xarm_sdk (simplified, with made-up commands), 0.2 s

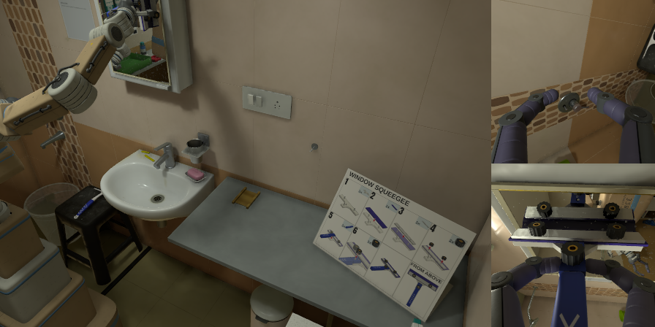R 548 -388 793, 88 48 7, 5 4 -100, 23, tips 0 -20 131, 0 20 130. L 465 253 282, 84 9 -53, -52 -13 -85, 35, tips 0 26 146, 0 -26 147. Base. Camera -526 -1339 1076, 74 36 -57, 44 -90 -1
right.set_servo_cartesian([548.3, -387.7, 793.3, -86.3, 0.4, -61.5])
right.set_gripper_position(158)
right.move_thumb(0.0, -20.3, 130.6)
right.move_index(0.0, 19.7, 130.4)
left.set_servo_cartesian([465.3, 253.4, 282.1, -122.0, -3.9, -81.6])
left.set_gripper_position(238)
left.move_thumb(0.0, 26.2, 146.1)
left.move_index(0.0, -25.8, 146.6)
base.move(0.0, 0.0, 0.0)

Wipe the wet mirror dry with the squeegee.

right.set_servo_cartesian([549.8, -435.0, 792.6, -86.4, 0.4, -62.5])
right.set_gripper_position(59)
right.move_thumb(0.0, 0.1, 117.1)
right.move_index(0.0, -11.1, 110.3)
left.set_servo_cartesian([465.7, 253.3, 282.0, -122.0, -3.9, -81.5])
left.set_gripper_position(236)
left.move_thumb(0.0, 26.4, 146.2)
left.move_index(0.0, -25.9, 146.6)
base.move(0.0, 0.1, 0.0)
